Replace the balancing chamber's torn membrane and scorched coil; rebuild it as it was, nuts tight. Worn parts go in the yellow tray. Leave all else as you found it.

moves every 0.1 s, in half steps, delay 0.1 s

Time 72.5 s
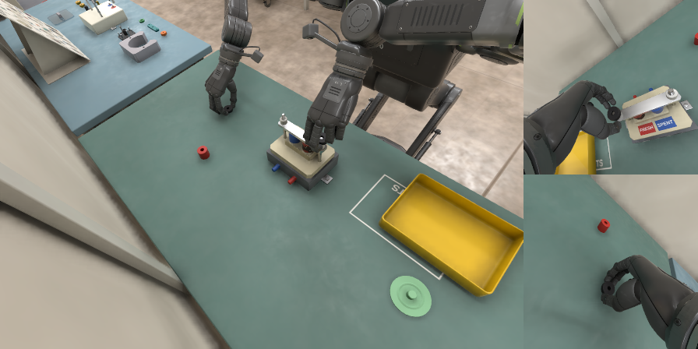C556 R458649416500600500427500431021t515527625i524563625m506564625r489543556l478542551e478589511 L522616349500600500568500573034t515478625i524429625m506429625r490459566l479461559e602551325

L504500499500602500500
L502498499501576502500e546542471
L500498497501538502500
hold
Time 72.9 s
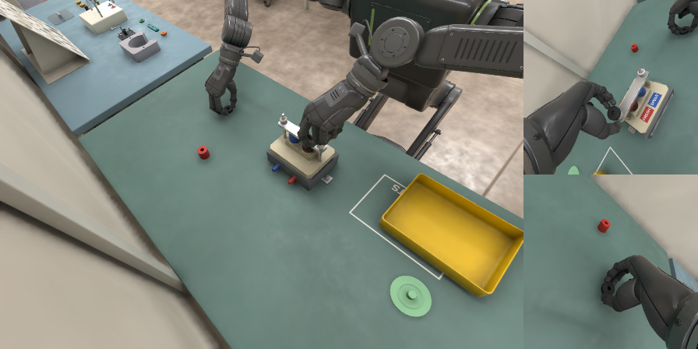C556 R458649416500600500427500431021t515527625i524563625m506564625r489543556l478542551e478589512 L522616349499600499598501519034t515478625i524429625m506429625r490459566l479461559e616561316

hold
hold
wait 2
L504500499
hold
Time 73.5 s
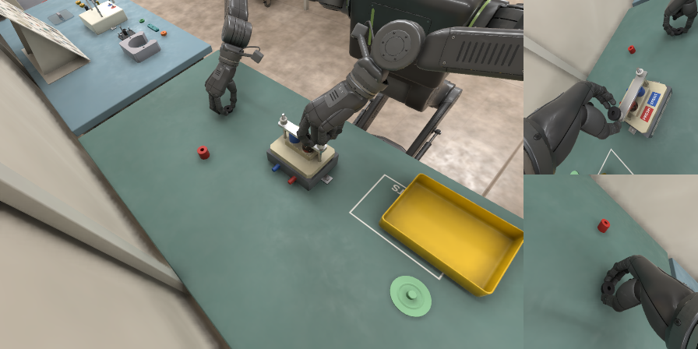C556 R458649416500600500427500431021t515527625i524563625m506564625r489543556l478542551e478589512 L522616349500600500598500517034t515478625i524429625m506429625r490459566l479461559e617562316

L503500500
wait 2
Lt500497500i500503500m500503500
Lt500494500i500505500m500505500
Li500505500m500505500
L503498500500498500500t500495500i500505500m500505500
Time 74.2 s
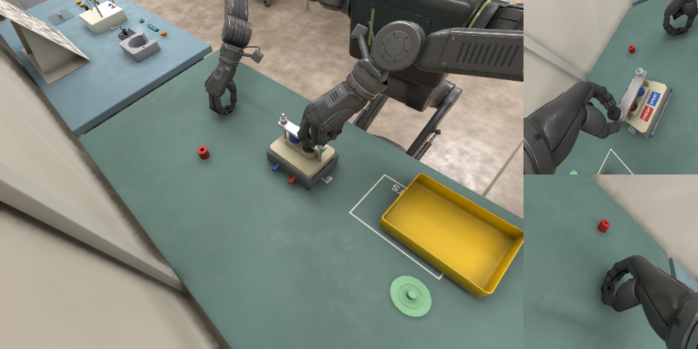C556 R458649416500600500427500431021t515527625i524563625m506564625r489543556l478542551e478589512 L522617349500600500598500518029t515475625i524431625m506432625r490459566l479461559e617562316

L503498500500484500500t500499500i500501500m500501500
Rt500523492i497490497 L503498500500464500500t500494498i499502499m500503498r500500499l500500499
L504498502500434500500t501489497i499505499m500505498r500500497l500500497
L503498500500408500500t502487496i499506498m500506497l501500497
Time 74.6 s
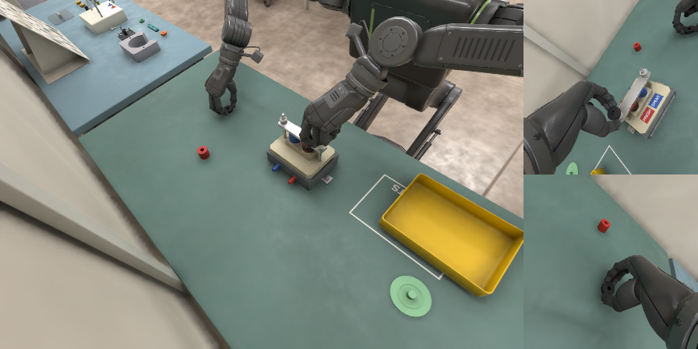C556 R458649416500600500427500431021t515527625i524563625m506564625r489543556l478542551e478589512 L522617349500600500595500530025t515473625i524433626m506433626r490459566l479461559e615560317

L500498500500394500500i499507498r500500497e421442555
L500496500500390500500t502490497m499506498r500500497l501499498
L502496499500388500500t502491498i499505499m499504499l500500498
L502496499500388500500t502489498r500500497l500500498
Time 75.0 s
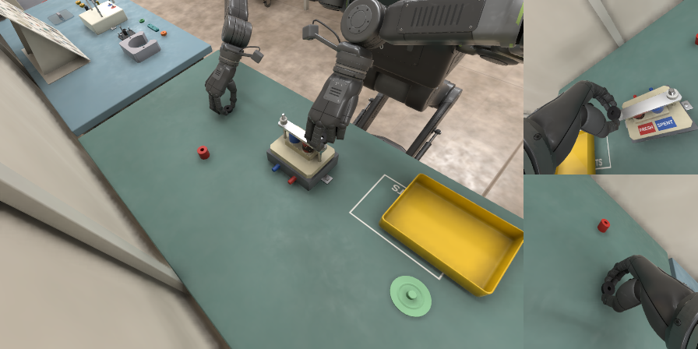C556 R458649416500600500427500431021t514527624i523563625m506564625r489543556l478542551e478589511 L522617349500600500551500586023t515472624i524434625m506435625r490459562l479460556e600550327

L503496497500388500500t502487497i499505499m500505499l500500498e418490561
L503498497500386500500r500499497l500499498
L503498497500388500500i499505499l500499498
L503498497500388500500r499499498l500499498
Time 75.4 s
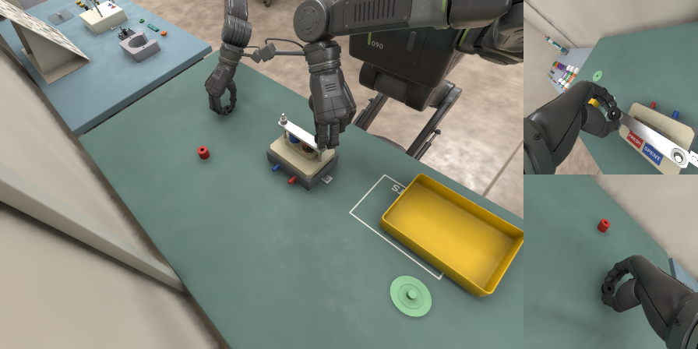C556 R458649416500600500427500431021t514527624i523563625m506564625r489543556l478542551e478589511 L522617349500600500462500593023t514473624i524435625m506436625r490459558l479460553e580549341

L503498497500388500500t503486496r499499498e452524526
L503498497502388499500
L503498497503388500500
L505498496501388502500e485526494
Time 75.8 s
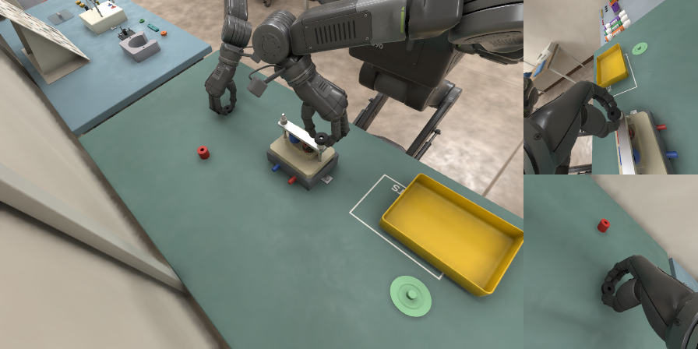C556 R458649416500600500427500431021t514527624i523563625m506564625r489543556l478542551e478588511 L522616349501600500411501545022t514473624i524435625m506436625r490458556l478459551e573553345

L506498498501388502500
L506498498501388502500
L505498496501388502500
L505498496501386502500e544510449
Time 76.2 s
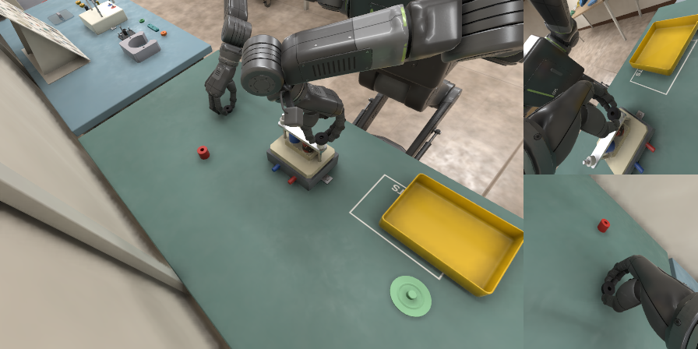C556 R458649416500600500427500431021t514527624i523563625m506564625r489543556l478542551e478589511 L522617349500600500406500466022t514473624i524435625m506436625r490458556l478459551e572557341

L506498498501388502500e564514436
L506498498501388502500
L506498498503386503500t506486497r500499499l500499500
Rt502523493i499491498m500488495 L504496499503386503500
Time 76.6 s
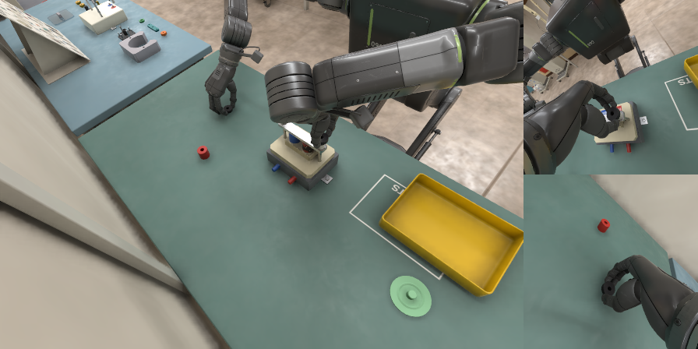C556 R458649416500600500427500431021t514527624i523563625m506564625r489543556l478542551e478589512 L522617349501600499460499408022t513473624i523435625m506435625r490458556l478459551e584558330

L504498499501386502500e600476468
L506498498501386502500e599476477
L506498498500386503500e595474488
L506498501501390504500e580460507
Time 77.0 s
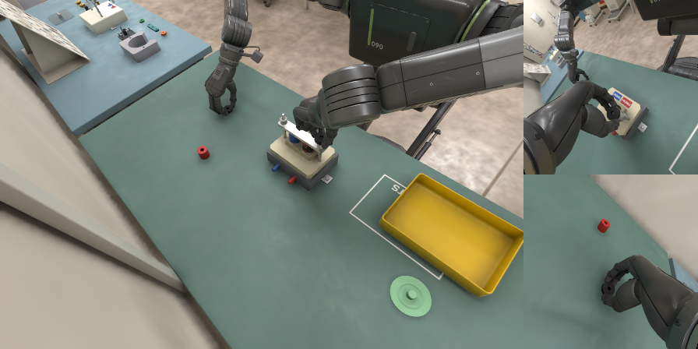C556 R458649416500600500427500431021t514527624i523563625m506564625r489543556l478542551e478589512 L522616349501600499549499413022t514471624i524434625m506434625r490457556l478458551e609551324

L504496502501428504500i499507498m500507497
hold
L503498500501494502500
hold
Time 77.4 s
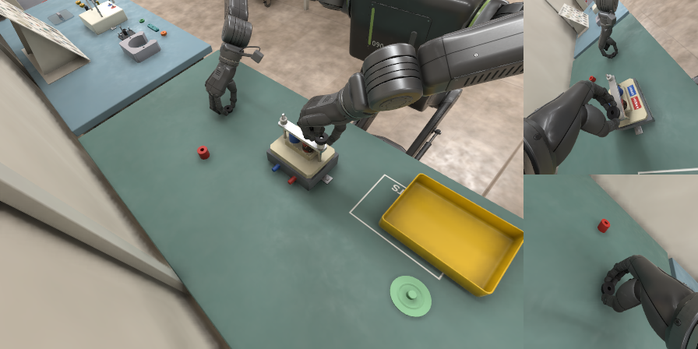C556 R458649416500600500427500431021t514527624i523563625m506564625r489543556l478542551e478589512 L522616349500600500581499441022t515471624i524434625m506434625r490457556l478458551e614546326

Lt503491498i499506499m500505499
Lt501497499i500502499m500502499e503508495
Lt500501500i500499500m500499500
L504498502500512503500t500501500e499528480
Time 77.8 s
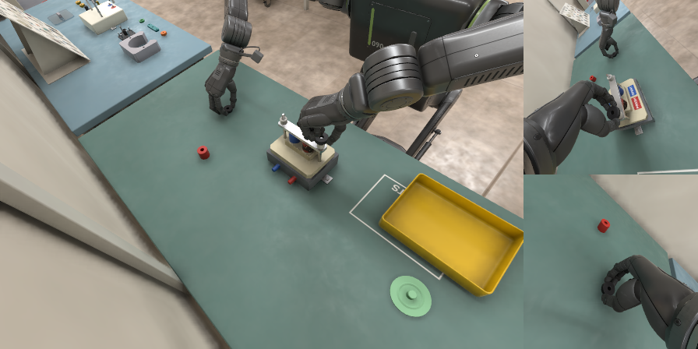C556 R458649416500600500427500431021t514527624i523563625m506564625r489543556l478542551e478589512 L522616349500600500581500441023t515472624i524433625m506434625r490457556l478458551e615547326

L503498500500528503500t500502500i500498500m500498500
Rt503523493i498490497 L502498499500560500500t500502500i500498500m500498500
L502498499500592500500t500504500i500496500m500496500
L502500499500608500500t500503500i500498500
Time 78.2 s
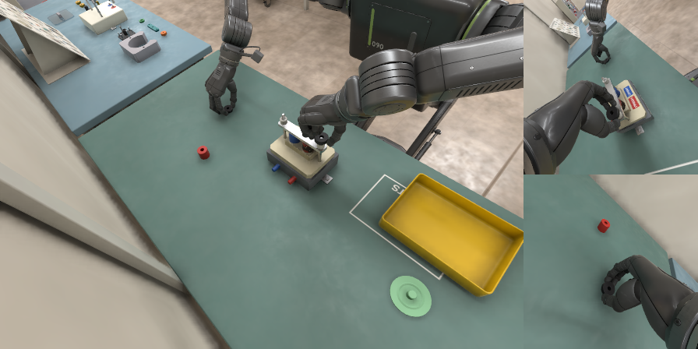C556 R458649416500600500427500431021t514527624i523563625m506564625r489543556l478542551e478589512 L523616349500600499566500424028t515474624i524431625m506431626r490457556l478458551e612554321

L502500499500614500500t500503500m500499500r500501502l500500502
L501498502502614499500r500502506l501502505e399532527
L503498500502612499500r500501505l501504505e403516542
L504496502500612500500m501500500r500501503l501502505
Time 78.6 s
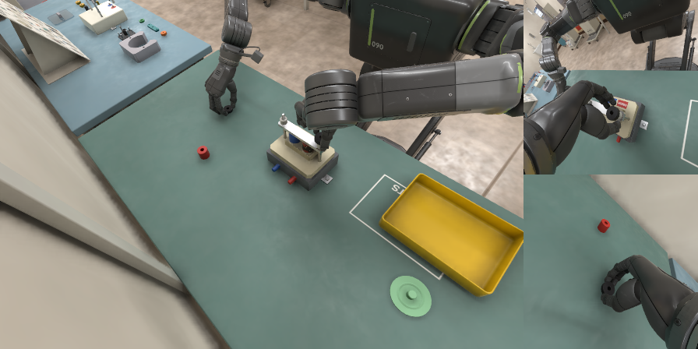C556 R458649416500600500427500431021t515527624i523563625m506564625r489543556l478542551e478589512 L522616349500600500491500400033t515477624i524429625m506429625r490458558l478458553e593564322

L503498500500612500500r500502503l500500503
L503498500497610500500r500502503l500500503e429498555
L503498500497610500500r500501503e444456574
L503496500497610500500e464430583
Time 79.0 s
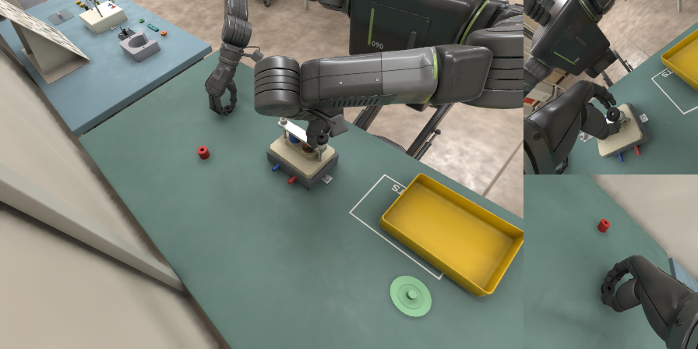C556 R458649416500600500427500431021t515527624i523563626m506564625r489543556l478542551e478589512 L522617349500600501421501439033t515478624i524429625m507429625r490461563l478461558e576566332

Rt500523493 L504496499497610500500r500499501e480442565
L504498499500612500500r500499501
L503498497500612500500r500499501
L502498499500610500500e522472502
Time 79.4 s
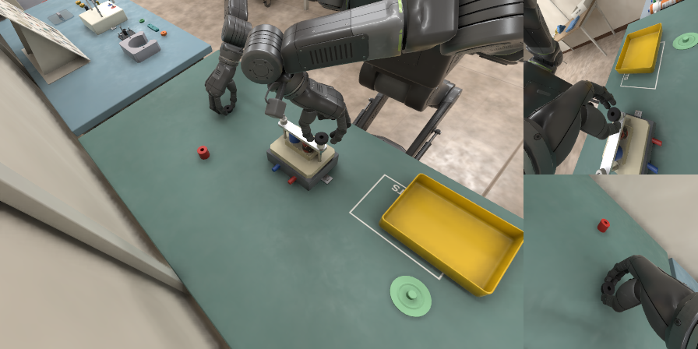C556 R458649416500600500427500431021t515527624i523563626m506564625r489543556l478542551e478589511 L522616349500600501403500526033t515478624i524429625m507429625r490460565l478461559e573554344

L503498500500610500500r500500501
L503498500500612500500
L503498500500612500500e553476473
L503496500500610500500
